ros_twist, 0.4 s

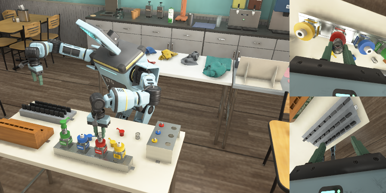R 531 -302 252, 0 0 -100, 1 -100 0, 75. L 558 390 184, 0 0 -100, 46 -89 0, 29. Base. Camera 1230 1304 1049, -65 -58 -49, -68 74 3

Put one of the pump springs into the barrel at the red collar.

right_twist: {linear: {x: 0.000, y: 0.000, z: 0.000}, angular: {x: 0.00, y: 0.00, z: 0.00}}
right_gripper: {position: 0.075}
left_twist: {linear: {x: 0.000, y: 0.001, z: -0.028}, angular: {x: 0.00, y: 0.00, z: 0.00}}
left_gripper: {position: 0.026}
cmd_vel: {linear: {x: 0.000, y: 0.000}, angular: {z: 0.000}}
